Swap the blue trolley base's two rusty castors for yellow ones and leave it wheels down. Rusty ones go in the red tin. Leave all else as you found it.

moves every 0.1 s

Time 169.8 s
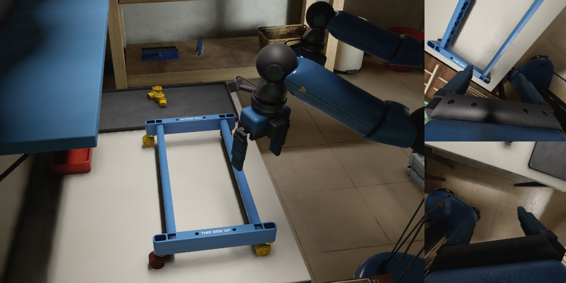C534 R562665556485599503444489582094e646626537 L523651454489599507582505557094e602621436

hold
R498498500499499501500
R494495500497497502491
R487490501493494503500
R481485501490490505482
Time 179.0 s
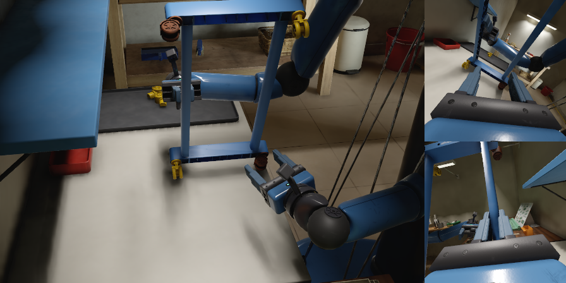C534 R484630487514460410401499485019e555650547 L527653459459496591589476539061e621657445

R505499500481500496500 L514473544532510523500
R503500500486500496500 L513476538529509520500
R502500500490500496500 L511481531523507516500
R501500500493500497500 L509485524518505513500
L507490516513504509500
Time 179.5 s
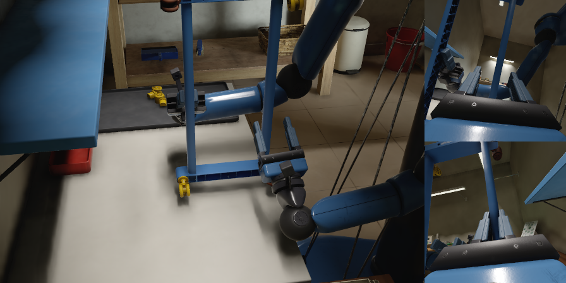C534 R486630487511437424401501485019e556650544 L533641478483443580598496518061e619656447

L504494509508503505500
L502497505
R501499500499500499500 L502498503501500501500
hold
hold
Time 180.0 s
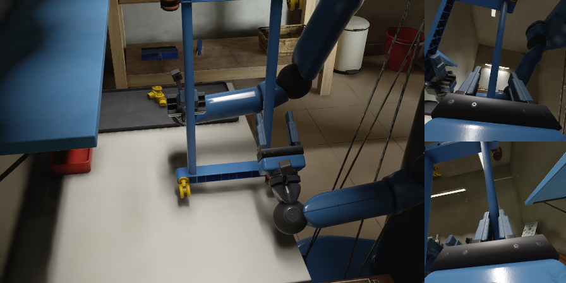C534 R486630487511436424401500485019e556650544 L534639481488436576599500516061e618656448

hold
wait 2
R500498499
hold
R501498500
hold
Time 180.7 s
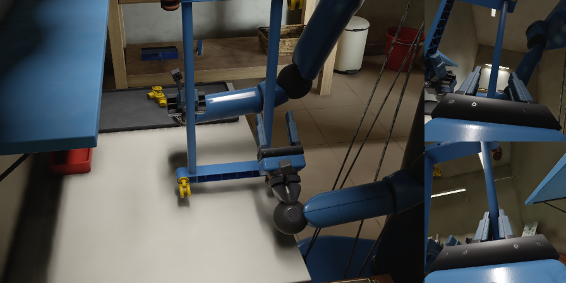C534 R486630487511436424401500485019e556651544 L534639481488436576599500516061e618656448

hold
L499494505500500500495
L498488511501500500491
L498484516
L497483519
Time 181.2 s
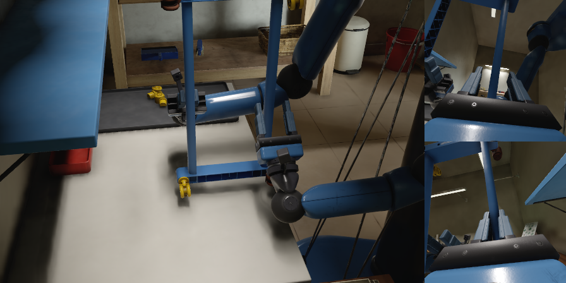C534 R486630487511436424401500485019e557651544 L533634487488435575599500516052e618656448

L497486517
L498490512501500500460
L500494507501500500460
L500498503500500500462
hold
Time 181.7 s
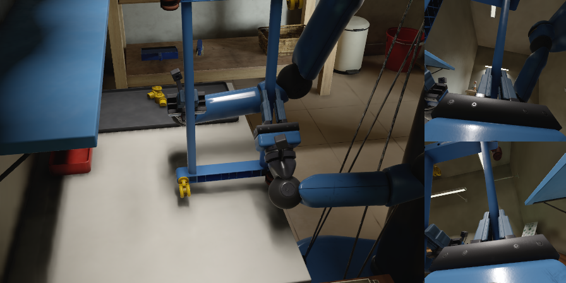C534 R486630487511436424401500485019e556651544 L532630491488435575599500516019e619656449

hold
R501499500500500500540
R501499500500500500540
R501500499500500500540
R501500499500500500534
L501498500
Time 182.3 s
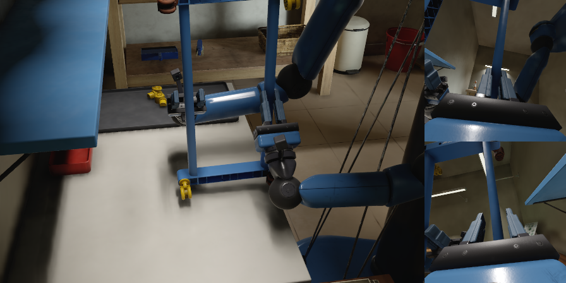C534 R486630487511436424401500485055e556650544 L532630491487435575599498516019e619656449

hold
R500501502
R499507508
R498513517
R496522528501500499500 L500499501497500501500
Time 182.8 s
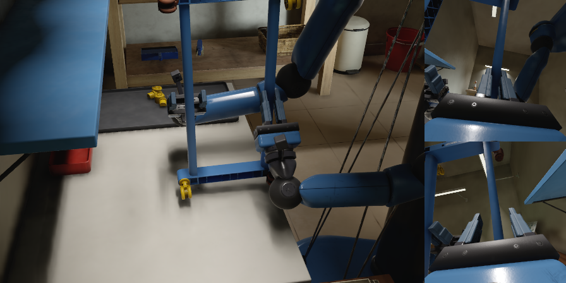C534 R486633490511436424401500485060e555650545 L532630491487435575599499516019e619656449

R494528537503501498500 L500499501493500500500
R492528542510506495500 L499498500488500500500
R490525546518511492500 L498499500484500499500
R489523549525515488500 L497504500480500498500
R488521552529518485500 L494511499476501498500
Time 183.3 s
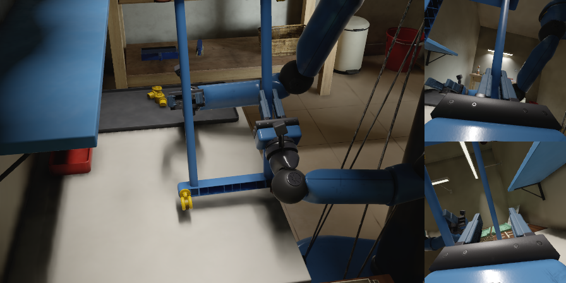C534 R481647511496452412401512498060e561652554 L531631491485454587599498516019e619656448

R488521554530521484500 L490518498473501498500
R488521556531522483500 L486525497472500497500
R489520557532523482500 L484532497471500497500
R490520558532523483500 L483537498471500497500
R491519559531523483500 L484543498471500497500
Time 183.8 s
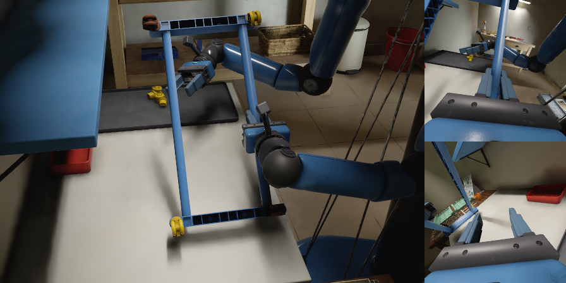C534 R474659545450522416421527554060e574655558 L523647490485514598599499516019e609655446

R492518559530524483500 L485548498471500497500
R494516555528522484500 L486552499472500497500
R496513549525519486500 L488555499473500497500
R497511540521516488500 L492554499476500498500
R498508530517513491500 L495549499480500499500
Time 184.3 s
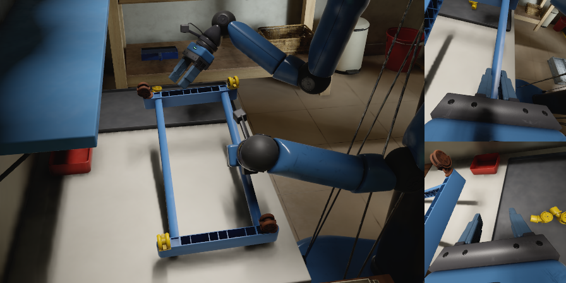C534 R471667574438569462455509589060e573655559 L516676489489563577599499516019e602653448

R498505520512508494500 L498543499484500499500
R499502513507505496500 L499536500488500499500
R500501506503503498500 L499525500493500500500
L500516500498500501536
L500507500
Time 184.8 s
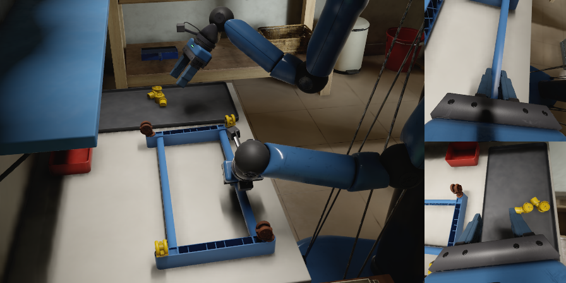C534 R471669581440577477465500594060e571655560 L515694489491577563599499515019e600653450

hold
L500500499500500500500
hold
L500500500
hold
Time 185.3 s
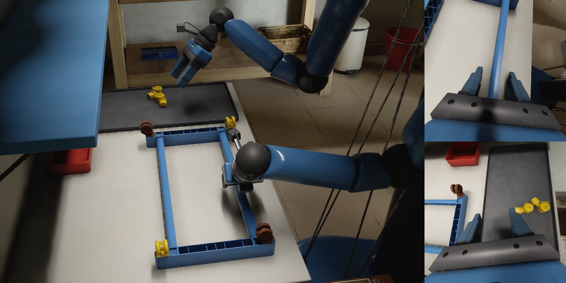C534 R471669581440577477465500594060e571655560 L515695489490577563599500515055e601653450

hold
hold
hold
R503500490500496500497 L501490496
R507501477500491500488 L501479491
R513502461501486499500 L502470486
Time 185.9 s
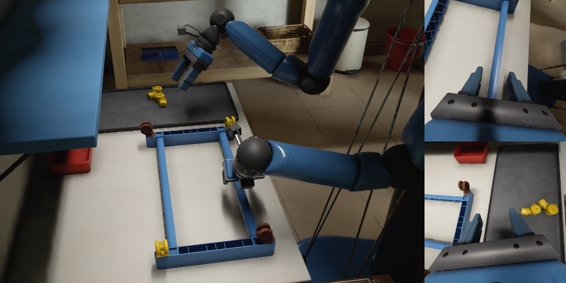C534 R473669574442577472456500590060e572655558 L515689486490577563599500516055e601653449

R518503448500481499479 L504468484500501501500
R521503440500478499500 L508482482497507504500
R522503438500477499484 L514500480494513507500
R523503437499476499500 L528508481490515512500
R523503437499476499490 L542507482486515517500
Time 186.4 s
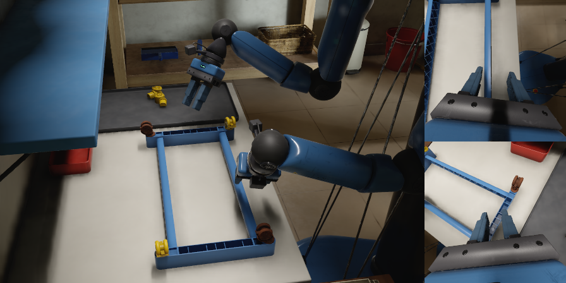C534 R484671541460578451423501564023e579656553 L525684476489582556599515496055e606654448

R524502438499476500500 L550501483483513520500
R525501438499476500491 L549493482481512522500
R525502438499476499500 L537489475478516521500
R524503438499476499490 L522489468475521520500
R523503439499476500500 L507488464472524519500
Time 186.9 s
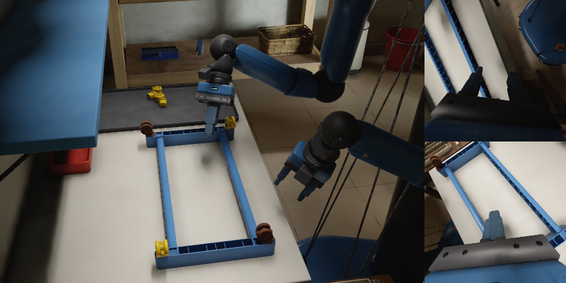C534 R498673507486578439403501524000e581656549 L545680462467591526578542454055e637656449

R523503439499476500500 L497486461471525517500
R524502439499476500500 L490485460470525516500
R525502440499476500500 L486485461469525515500
R525502441499477500500 L485487465472523513500
R524502441499477500500 L484491470475520512500
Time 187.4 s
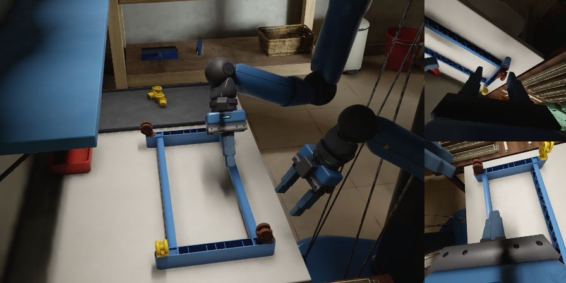C534 R512674474514577438402501480000e574655543 L539672442447585497536519409055e642656450

R523501443499478500500 L484497476479517510500
R521501448499480500500 L484502482484513508500
R515501462499485501500 L487503488490509505500
R510500476499491501500 L492503494494506503500
R505499488499495500500 L496501497497503502500
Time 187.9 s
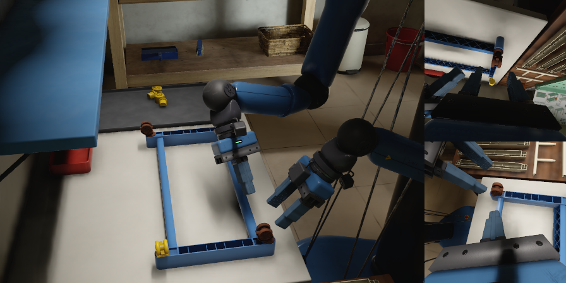C534 R521675453530577444412500453000e565652532 L532673434437577490516501401055e644656451

R502499495 L499501499
hold
R500500499500500500500
hold
R500500500
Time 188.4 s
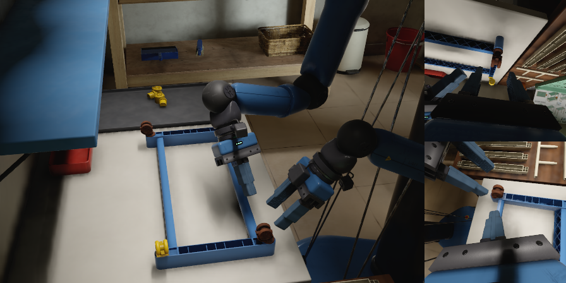C534 R521675452531577444412500452000e565651531 L532673434437577490516500401055e644655452

R500501500 L499501501499500500500
R501509499 L496508500
R502518498 L493516499
R502526496 L489523498
R502531495 L487525498
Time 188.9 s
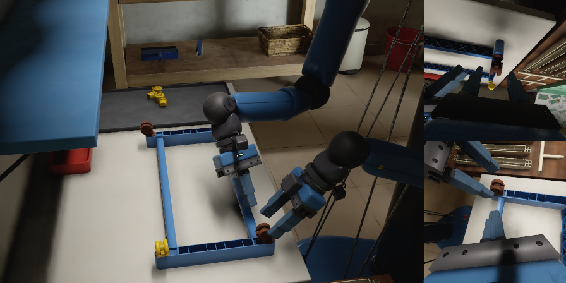C534 R522684451531577444412500452000e566652532 L528682434437577489516500401055e643656451

R501528497 L488521498
R501520499 L491514498500500500460
R501513500 L495508499500500500460
R501511501 L498503500500500500460
L499501500500500500460
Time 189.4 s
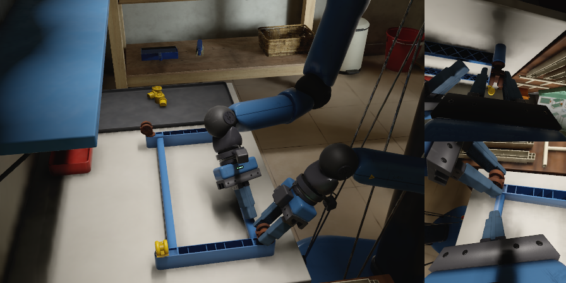C534 R522690450531576442412499452000e567652532 L525687433437577489516499401028e640656451

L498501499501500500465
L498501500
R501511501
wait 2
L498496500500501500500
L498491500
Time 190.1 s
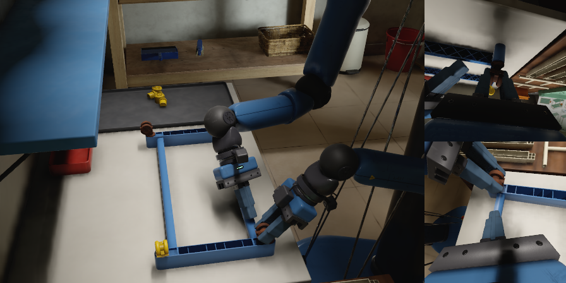C534 R522690450531576442412499452000e567652532 L525687433437577490516500401024e640656451

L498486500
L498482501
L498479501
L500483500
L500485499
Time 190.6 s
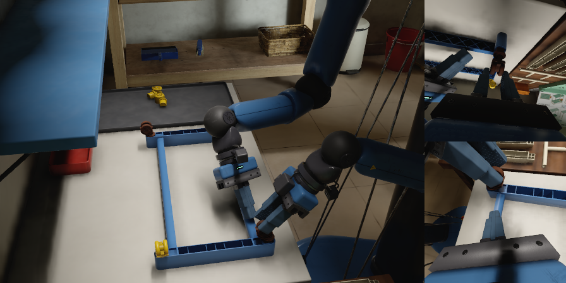C534 R522690450531576442412499452000e566652532 L525678433436576490515500401028e638656451

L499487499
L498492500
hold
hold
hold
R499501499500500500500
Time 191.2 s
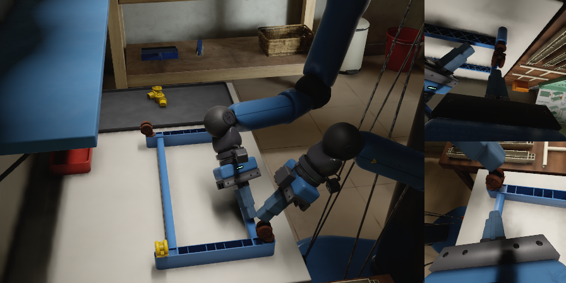C534 R522690450531576442412499452000e567652532 L525674433437577490515500401000e636656450

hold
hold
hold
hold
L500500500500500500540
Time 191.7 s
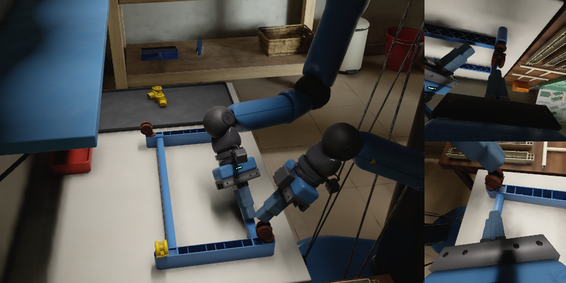C534 R521690450531575442412499452000e566652532 L525675433437577490515500401000e636657450

L500500500500500500540
L500500500500500500540
L500500500500500500540
L500500500500500500540
hold
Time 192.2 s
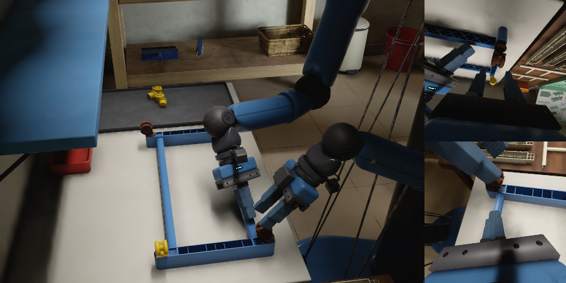C534 R521690450531575442412499452000e567652532 L525675433437577490515500401047e636657450

hold
hold
hold
L499506500500502500500
L498514500500504500500
R501504501501500500500 L498520499500505500500
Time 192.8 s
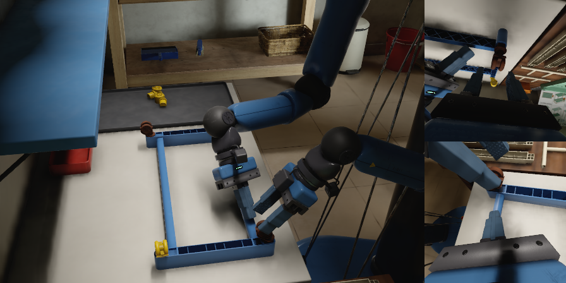C534 R521690450531575442412499452000e567652532 L524677433436577492512500401051e637656451

R501507501 L498522499500505501500
R502510502502500500500 L498519500
R502513502503500500500 L499515500500501500500
R502514502 L500509499
L499504499
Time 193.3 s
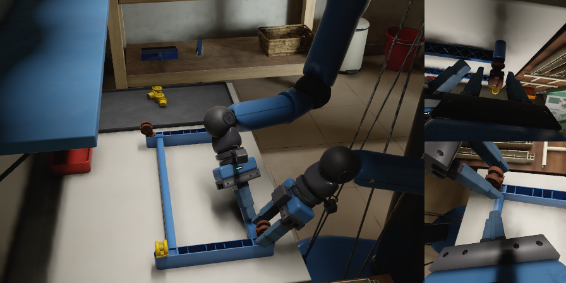C534 R521690450530576443412499452000e566652532 L524686433435576495507500400051e639656451

hold
L498501499500500500460
L499501499500500500460
L499500500500500499460
hold
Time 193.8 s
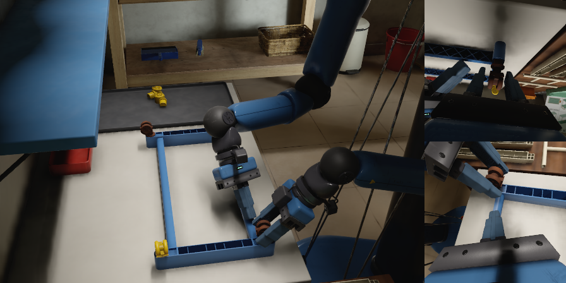C534 R521690450531576442412499452000e566652532 L524686433436576495507500400036e639656451

L498500499500500500464
hold
hold
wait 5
L497502499
L496502499
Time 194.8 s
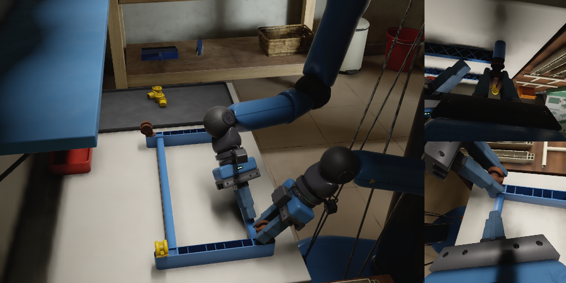C534 R521690450531576442412499452000e566652532 L524686433436576495507500400025e638656451

hold
hold
L497498499
L497495499
L497491499
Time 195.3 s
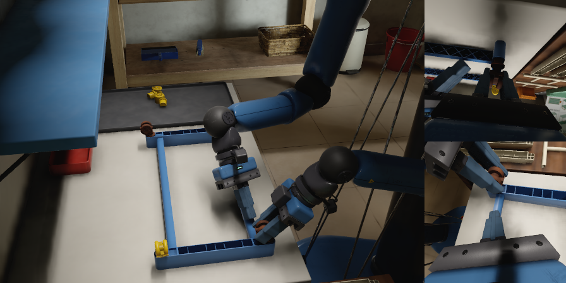C534 R521690450531576442412499452000e566652532 L524686433436577495507500400025e638656451

L497486499
L497483499500500501500
L497482499
L498486500
L498486500
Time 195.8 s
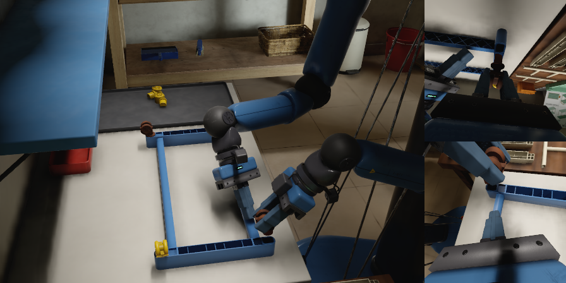C534 R521690450531576442412499452000e566652532 L524678433436576495507500400025e636656451

L499492499
hold
hold
L498501500
R502512502 L498499500
R502504503 L497490499
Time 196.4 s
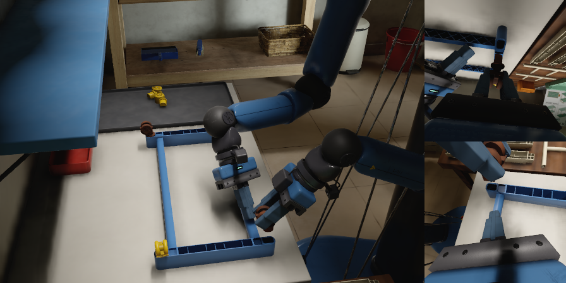C534 R521690450531576443412499452000e566652532 L523675433436576495507500400025e635657451

R501493504 L493481496501498501500
R500477505 L479482486504490503500
R498464504 L463487476507482505500
R498467504 L452495469509478507500
R498476502 L447502464510475508500
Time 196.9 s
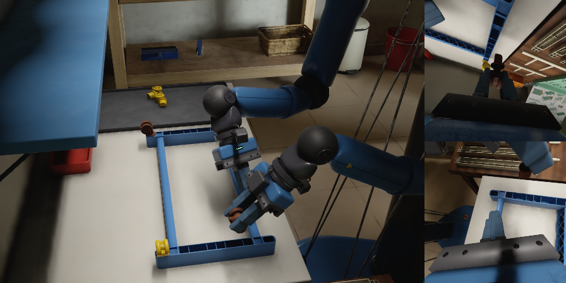C534 R521677453530577444412500452000e565652532 L506669422432572485534513407025e620657447

R499488501 L445505463511474508500
L445506463511475509500
L446507463511476509500
L447507464511477509500
L450506467511478509500
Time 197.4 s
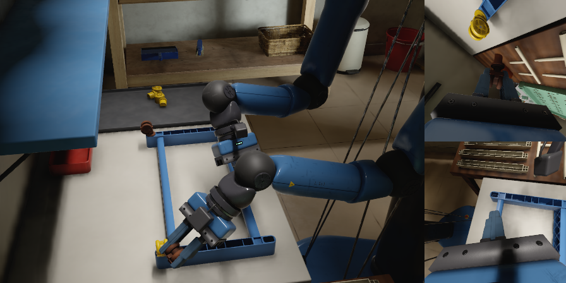C534 R521675453531577444412500452000e565651531 L476672401432566468567538436025e594650440

L457506471510481508500
L469504480507486506500
L482502488504492504500
L491501494502496502500
L496501497
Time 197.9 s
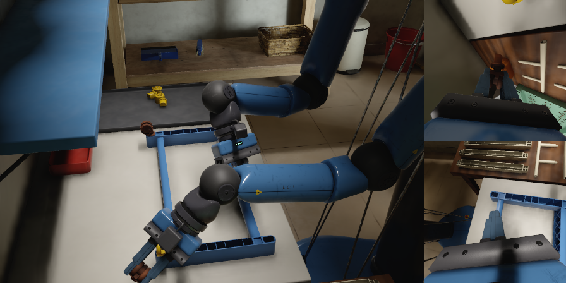C534 R521675453531577444412500452000e565651531 L463674393433564462574549454025e580642436

L499501500500499500500
hold
hold
hold
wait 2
L502499500
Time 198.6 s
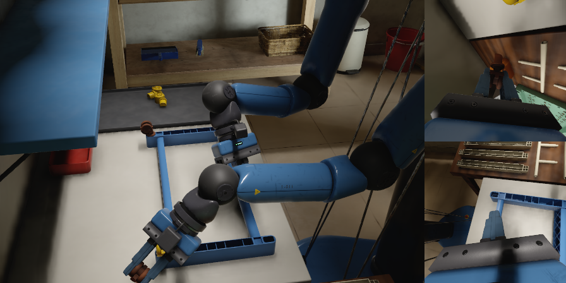C534 R521675453531577444412500452000e565651531 L463674393434564461574549454025e579642436

hold
L502499500
hold
hold
hold
B501499496
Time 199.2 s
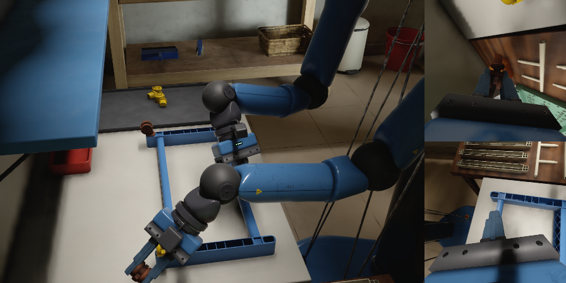C534 R521675453531577444412500452000e565651531 L464674393434564461574549454025e580642436

B505497487
B509494474
B513492461
B517489449
B520487440
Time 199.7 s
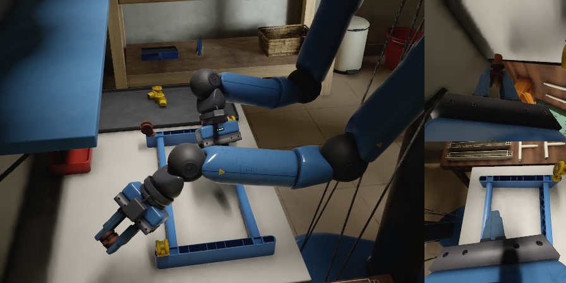C534 R507675470523577440406500465000e562651540 L442674418429564471567549444025e566642444

B522485433
B523484428
B524483425
B524483426
B523484429
